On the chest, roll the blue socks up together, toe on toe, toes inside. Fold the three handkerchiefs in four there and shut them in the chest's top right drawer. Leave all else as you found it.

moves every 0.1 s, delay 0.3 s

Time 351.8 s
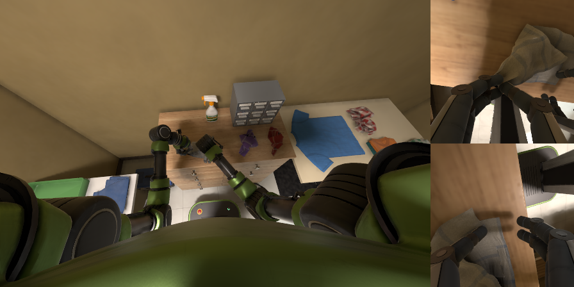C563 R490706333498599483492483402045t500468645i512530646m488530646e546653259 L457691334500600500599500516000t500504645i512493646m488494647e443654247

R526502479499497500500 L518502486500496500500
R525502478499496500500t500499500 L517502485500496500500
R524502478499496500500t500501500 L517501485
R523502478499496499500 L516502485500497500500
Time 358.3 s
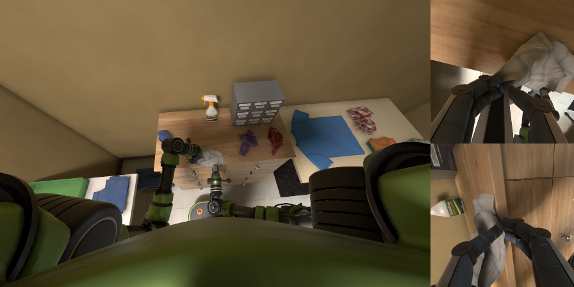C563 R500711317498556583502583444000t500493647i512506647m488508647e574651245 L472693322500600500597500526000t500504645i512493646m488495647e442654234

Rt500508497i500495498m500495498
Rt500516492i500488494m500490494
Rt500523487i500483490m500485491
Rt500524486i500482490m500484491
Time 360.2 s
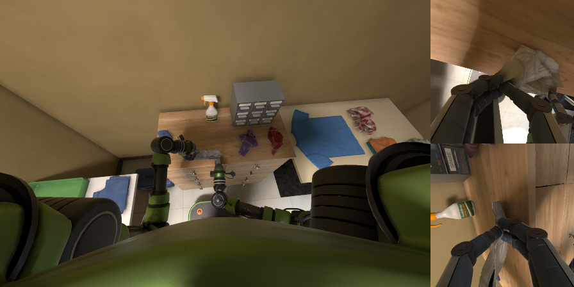C563 R505697323498558581502581442000t500494645i512502647m488503646e582649239 L468685325514599506593485534000t500504645i512493646m488495647e443653233

R505460519500500500500 L491473512506495488500
R504460520499500500500 L491472513506496488500
R504460520 L492472514506496488500
R504461521 L492472515506496488500
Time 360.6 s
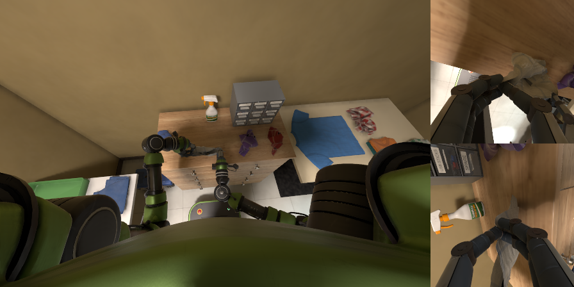C563 R507685329498560580502580440000t500494645i512502647m488503646e583648234 L466677329525596511588472539000t500504645i512493646m488495647e444654233

R504461521500500500500 L493472516507496488500
R504463521 L493472516506496489500
R504464520499500500500 L493472516506497489500
R503466519 L493473516506497489500
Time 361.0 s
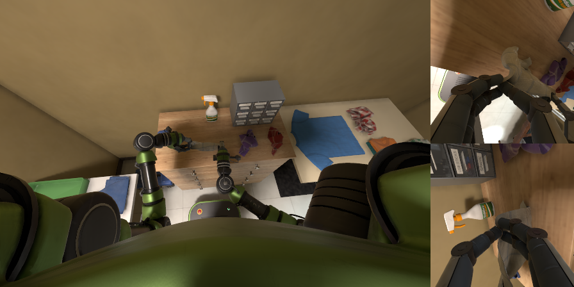C563 R508673336498561579502579439000t500494645i512502647m488503646e580648231 L464668333537591519581458540000t500504645i512493646m488495647e445654236

R502467519 L494474516506497490500
R502469518 L494475516505497490500
R503471516 L494476515505497492500
R503480511 L496483510503498494500
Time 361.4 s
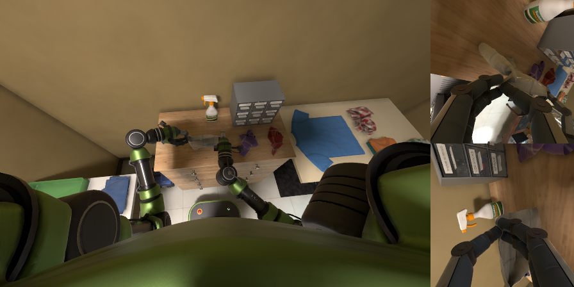C563 R509661342498561579502579439000t500494645i512502647m488503646e575649230 L462659339548584526574446540000t500504645i512493646m488495647e444654240

L497491505
hold
hold
hold
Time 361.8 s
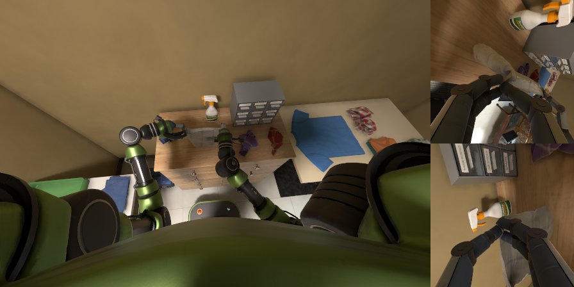C563 R510652348497562579502579438000t500494645i512502647m488503646e570651232 L461652344555577532567437539000t500504645i512493646m488495647e443654244

R502500499
hold
hold
hold
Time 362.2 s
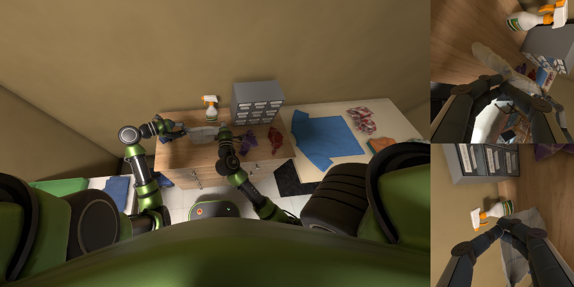C563 R510651348497561579502579439000t500494645i512502647m488503646e569651233 L461651345556576532566436539000t500504645i512493646m488495647e442654245

hold
hold
hold
hold
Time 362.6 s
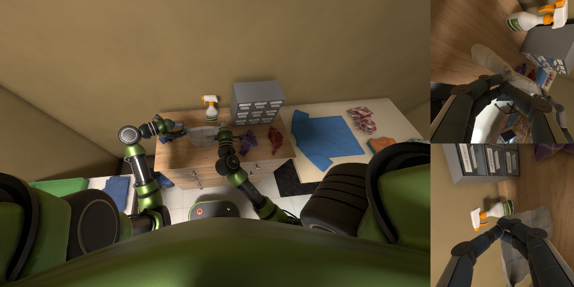C563 R510651349497561579502579439000t500494645i512502647m488503646e569651233 L461651345556576532566436539000t500504645i512493646m488495647e443654245

hold
hold
hold
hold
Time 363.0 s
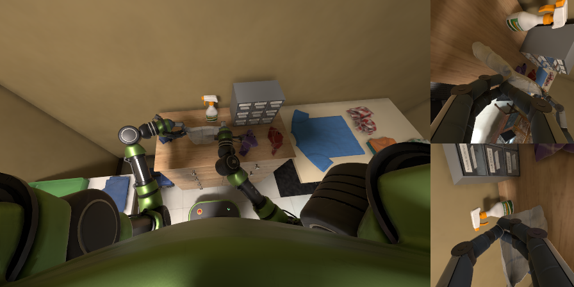C563 R509651349497561579502579439000t500494645i512502647m488503646e569651233 L461651345556576532566435539000t500504645i512493646m488495647e443654245

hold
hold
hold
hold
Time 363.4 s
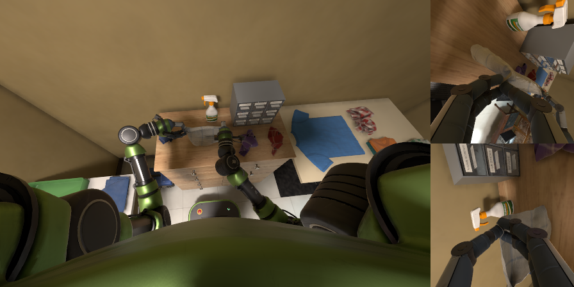C563 R509651349497561579502579439000t500494645i512502647m488503646e569651233 L461651345556576532566435539000t500504645i512493646m488495647e443654245

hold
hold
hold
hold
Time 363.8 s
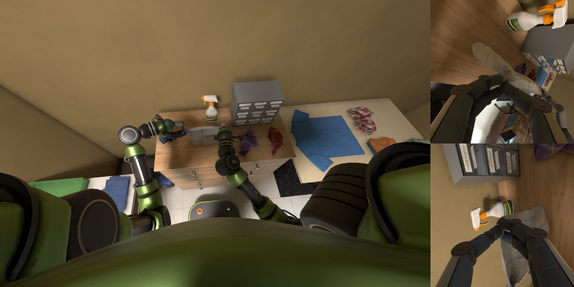C563 R509651349497561579502579439000t500494645i512502647m488503646e569651233 L461651345556576532566435539000t500504645i512493646m488495647e443654245

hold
R500499499500500500500
hold
hold
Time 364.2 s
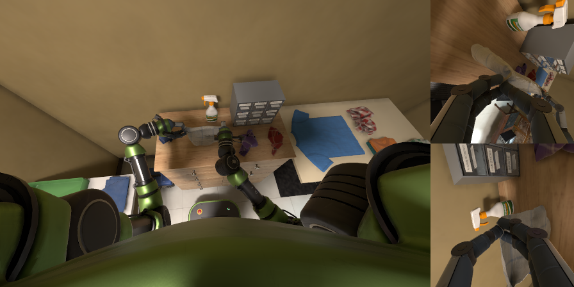C563 R509651349497561579502579439000t500494645i512502647m488503646e569651233 L461651345556576532566435539000t500504645i512493646m488495647e443654245

hold
hold
L504495499501499499500
Rt500515492i500490494m500491495 L508491500502499498500
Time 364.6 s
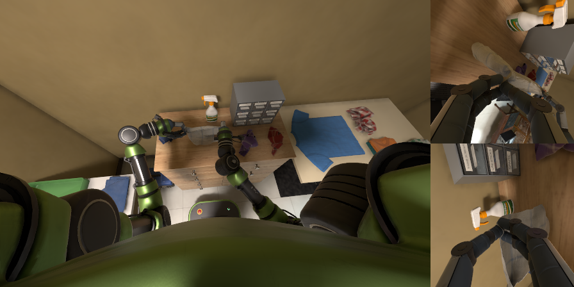C563 R509651349497561579502579439000t500494645i512502647m488503646e569651233 L461651345556576532566436539000t500504645i512493646m488495647e443654245

Rt500495498i500509499m500509499 L508491499
Rt500476500i500527500m500525500 L506494499501500498500
Rt500471501m500527501
Rt500476501i500525500m500523501
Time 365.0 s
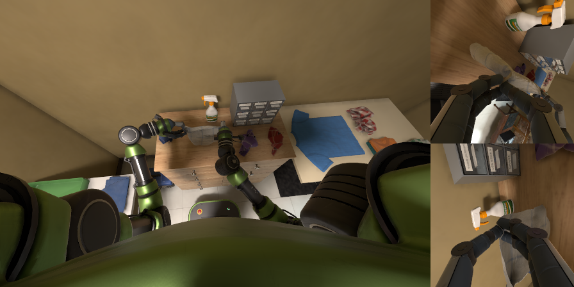C563 R509651349497561579502579439000t500494645i512502647m488503646e569651233 L461650345556576533565435539000t500504645i512493646m488495647e443654244

Rt500489500i500513500m500512500
Rt500497500i500506500m500505500
Rm500501500
hold
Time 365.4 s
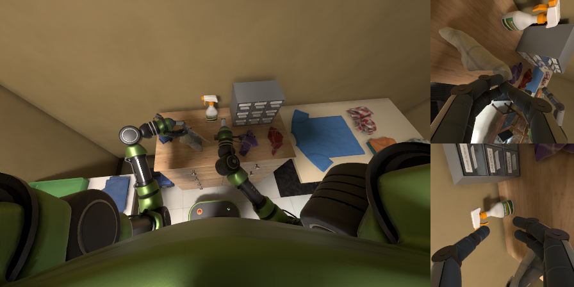C563 R509651349497561579502579439042t500469646i512527647m488528646e569651233 L463649345558574534564433538000t500504645i512493646m488495647e443654244

hold
R507505493499502500500 L503489498502499497500
R514510487499503500500 L505479496505499494500
R520515480498504500500 L508468495507498490500
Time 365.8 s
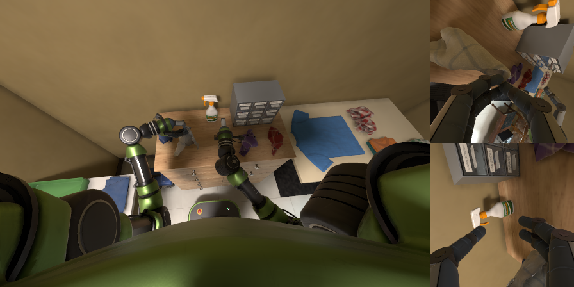C563 R509651349497561579502579439050t500466645i512533646m488533646e569651233 L463649345558574534564433538000t500504645i512493646m488495647e443654244

R523516477498504500500 L509462494508498488500
R523517475498504500500 L510459494508497487500
R523517475498504500500 L510458495508497487500
R521516477 L510460495508498487500
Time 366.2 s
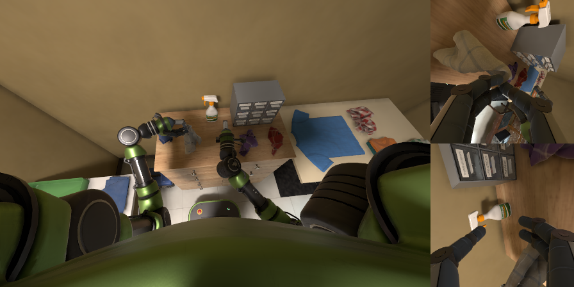C563 R513653346499562578501578438050t500466645i512533646m488533646e572650230 L464644344561570537560429536000t500504645i512493646m488495647e443654243

R519514479499503500500 L509464496508498488500
R514510485 L506475496m500517491
hold
L501494498
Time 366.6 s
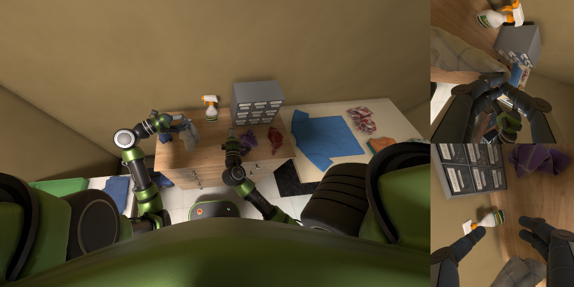C563 R520659338502564577498577436050t500466645i512533646m488533646e579647224 L467631344569558544548418531000t500503645i512493646m488494647e444654241

hold
hold
hold
hold
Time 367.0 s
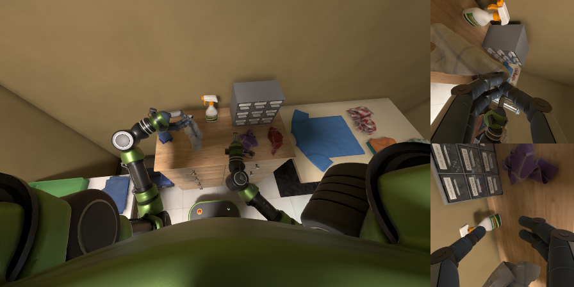C563 R523661335503564577497577436050t500466645i512533646m488533646e583645222 L469624343572551548542414528000t500503645i512493646m488494647e444654240

hold
hold
hold
hold
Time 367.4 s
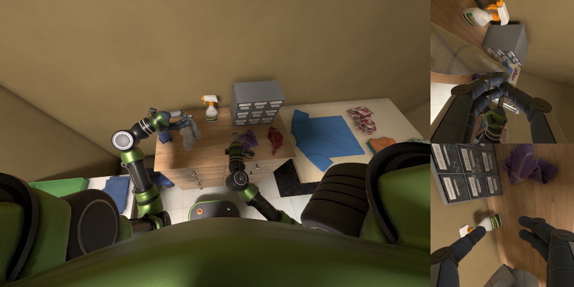C563 R523662335504564576497577436050t500466645i512533646m488533646e583645222 L469624343572550548542414528000t500503645i512493646m488494647e444654240

hold
hold
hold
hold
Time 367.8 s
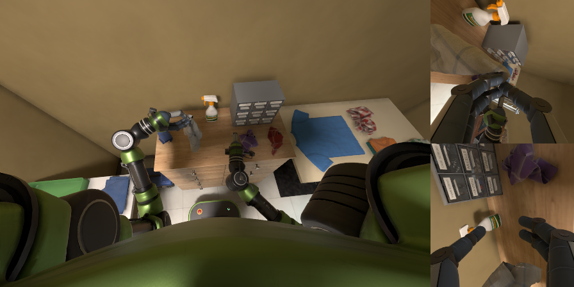C563 R523662335504564576497577436050t500466645i512533646m488533646e583645222 L469624343572550548542414528000t500503645i512493646m488494647e444654240

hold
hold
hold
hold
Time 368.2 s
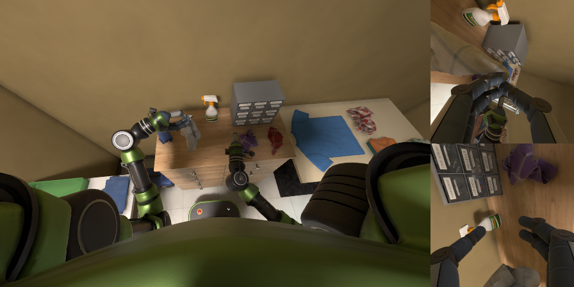C563 R523662335504564576497577436050t500466645i512533646m488533646e583645222 L469624343572550548542414528000t500503645i512493646m488494647e444654240

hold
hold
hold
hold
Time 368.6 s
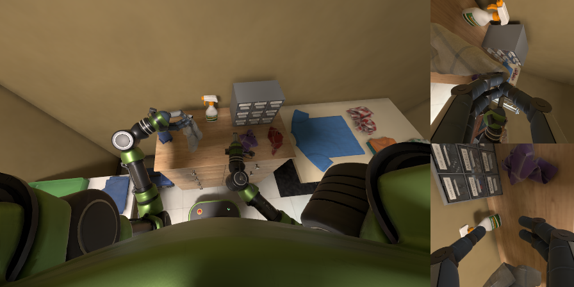C563 R523662335504564576497577436050t500466645i512533646m488533646e583645222 L469624343572551548542414528000t500503645i512493646m488494647e444654240

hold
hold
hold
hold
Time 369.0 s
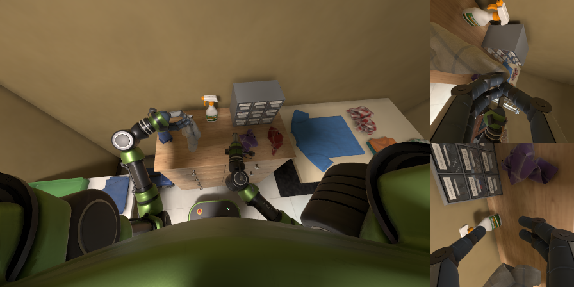C563 R523662335504564576497577436050t500466645i512533646m488533646e583645222 L469624343572551548542414528000t500503645i512493646m488494647e444654240

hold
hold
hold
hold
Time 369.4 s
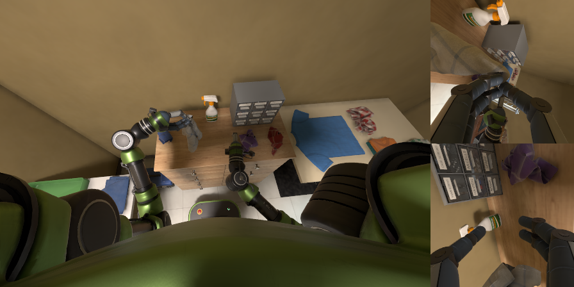C563 R523662335504564576497577436050t500466645i512533646m488533646e583645222 L469624343572550548542414528000t500503645i512493646m488494647e444654240

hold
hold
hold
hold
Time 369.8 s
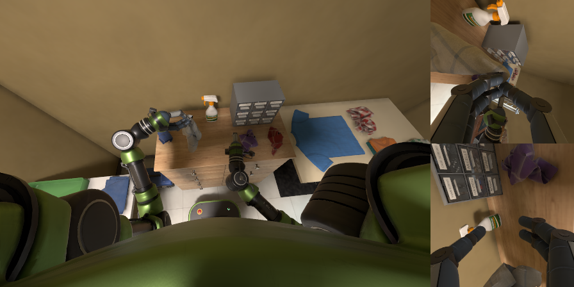C563 R523662335504564576497577436050t500466645i512533646m488533646e583645222 L469624343572551548542414528000t500503645i512493646m488494647e444654240

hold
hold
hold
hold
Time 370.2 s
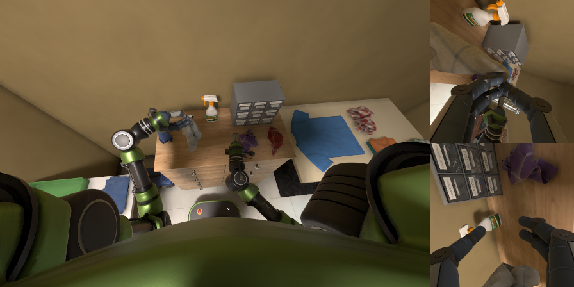C563 R523662335504564576497577436050t500466645i512533646m488533646e583645222 L469624343572551548542414528000t500503645i512493646m488494647e444654240

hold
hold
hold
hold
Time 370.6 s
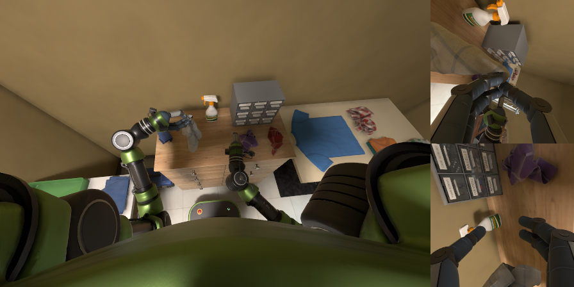C563 R523662335504564576497577436050t500466645i512533646m488533646e583645222 L469624343572551548542414528000t500503645i512493646m488494647e444654240

R500500499498501500500 L508507503499500501500
R499501500497500500500 L516515507498501503500
R499501500496500500500 L522523510497502505500
R499502500496500500500 L523527511497502506500
R499503500496500500500 L520529509496502506500
R498503500495500500500 L516531507496502506500
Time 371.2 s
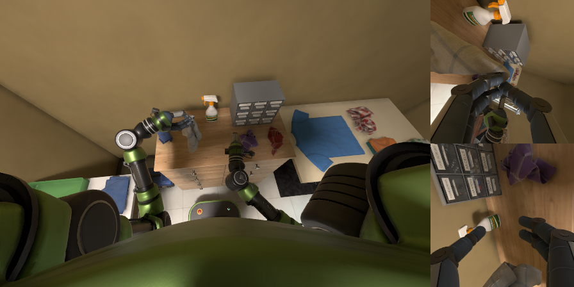C563 R523662335504566575497575434050t500466645i512533646m488533646e583645222 L472627344571552547544415529000t500503645i512493646m488494647e444654240

R498504500494500500500 L510532504496502507500
R497505500493500500500 L504534501497502506500
R496507499492500500500 L498536498497503506500
R494508499491500500500 L493539496497503505500
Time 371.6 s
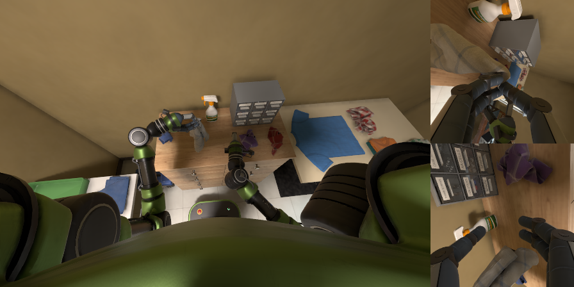C563 R522663335504569572497572431050t500466645i512533646m488533646e581646222 L478636347569559543550419531000t500503645i512493646m488494647e444654241

R493510499490500500500 L488541493497503505500
R491511499490500501500 L485542491497503505500
R491512499489500501500 L482542490497503505500
R491512499489500501500 L480541490497503505500
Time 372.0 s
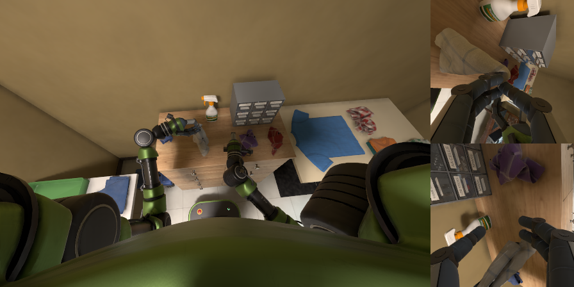C563 R521665335504575565497566425050t500466645i512533646m488533646e579647224 L477648347566564538556423532000t500503645i512493646m488494647e444654240

R491511500489500500500 L479540489497503505500
R491511500490500500500 L478539489497503505500
R490510500490500500500 L476538489498503505500
R490510500490500500500 L474537488498503505500
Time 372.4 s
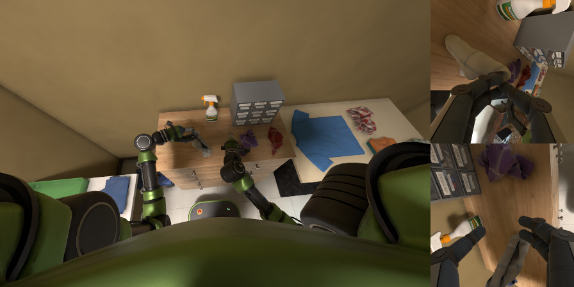C563 R519669335503583556496556417050t500466645i512533646m488533646e575649227 L472662344564569534561428533000t500504645i512493646m488494647e444654237

R491509501490500501500 L471535488498503505500
R491509501490500501500 L469534487497503505500
R491509502490500501500 L468532487497503505500
R490509501490500500500 L467530487498503505500
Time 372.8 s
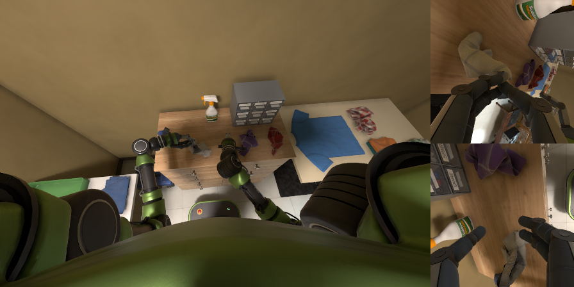C563 R515673335503588547496547412050t500466645i512533646m488533646e571650231 L464674341561573531565431532000t500504645i512493646m488494647e445654237

R489508501491500500500 L467527487498503505500
R488508501491500500500 L466525488498503505500
R487508501490500500500 L467523488498503504500
R485508501490500501500 L467521489
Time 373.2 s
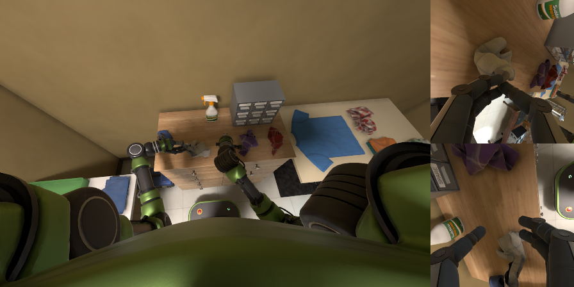C563 R513676336502592538495538408050t500466645i512533646m488533646e566652235 L455683338559576527569435532000t500504645i512493646m488495647e445654238

R483507500489500501500 L467519489499502503500
R481507500489500501500 L467518489499502503500
R480506500489500501500 L467516489499503503500
R480507500490500500500 L468515490499503503500
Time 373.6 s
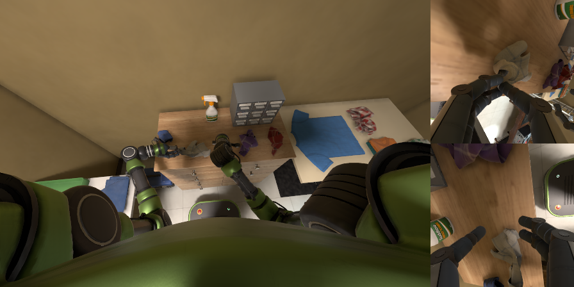C563 R508679336502596527495527404050t500466645i512533646m488533646e561653241 L443692334557579524573439531000t500504645i512493646m488495647e444654241

R480506500490500500500 L468512491499503503500
R480506500491500500500 L471511492
R486504500 L479507494
L488504496499501501500
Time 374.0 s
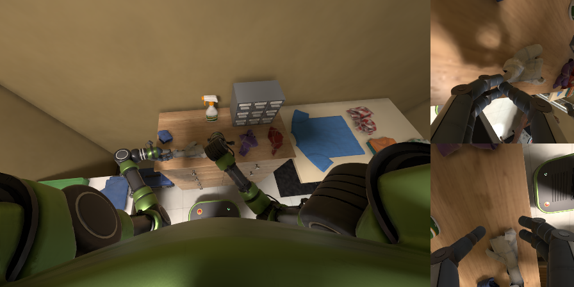C563 R502682336501599515495515401050t500466645i512533646m488533646e556654247 L432697331555581522575441529000t500504645i512493646m488495647e441654245

hold
hold
hold
L501499499
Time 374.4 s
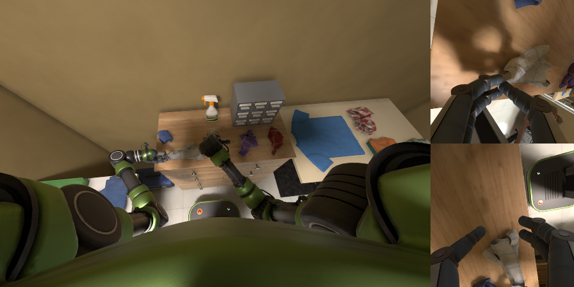C563 R498683336502600509495509401050t500466645i512533646m488533646e552654252 L426700329554581520576442529000t500504645i512493646m488495647e439653247

hold
R500499499
R496500500499499500500t500508500i500492500m500492500
R489502502t500512500i500488500m500488500
R482504505498498500500t500502500i500499500m500499500
R477506506498497501500t500506498i500495499m500495499
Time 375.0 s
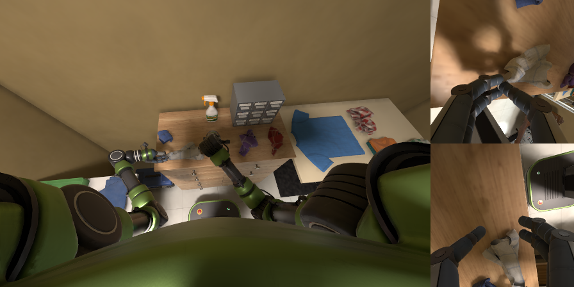C563 R498683336501600509495509400050t500466645i512533646m488533646e551654252 L426700329554582520577443529000t500504645i512493646m488495647e438653248

R474507507498497501500t500504500i500497500m500497500
R473509507497496501500t500506499i500495499m500496499
R473511506497496500500t500512497i500491498m500491498 L501499499
R473513506497496500500t500500501i500498501m500498501
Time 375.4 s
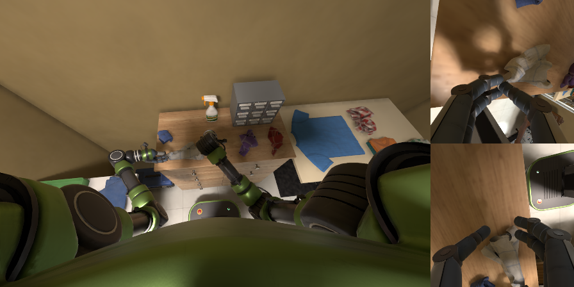C563 R493684337501600507497507400036t500473645i512526646m488526646e548654255 L426700329554582520577443529000t500504645i512493646m488495647e438653248

R474514505497496500500t500503500i500497500m500498500
R474516505497496500500t500495502i500502501m500502501
R475517504
R476518503498497500500m500501501
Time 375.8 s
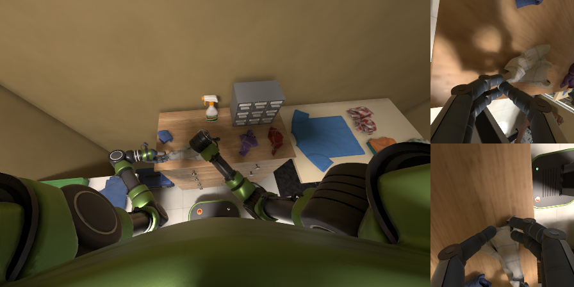C563 R484688340501600504501504400019t500483644i512519645m488519645e543653260 L426700329554582520577443529000t500504645i512493646m488495647e438653248

R478519502499497501500
R479521501499496501500
R482522500
R486524499500497500500
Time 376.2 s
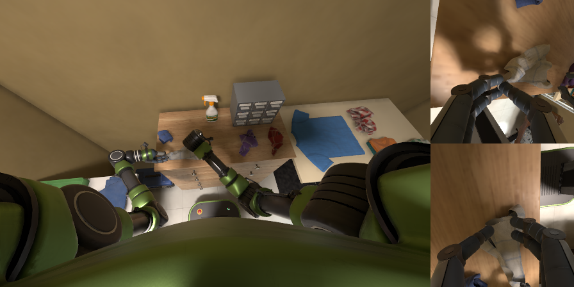C563 R476693341501600501505501400025t500479645i512520646m488521646e538651264 L426700329554582520577443529000t500504645i512493646m488495647e438653248

R491524499
R495524500
R498519499
R500512499
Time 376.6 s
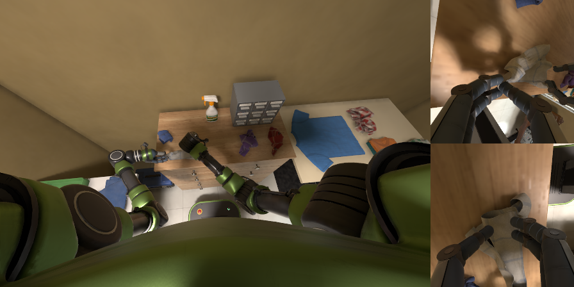C563 R470700342501600500508499400025t500478645i512520646m488521647e535650266 L426700329554582520577443529000t500504645i512493646m488495647e438653248

hold
hold
R501500499
hold
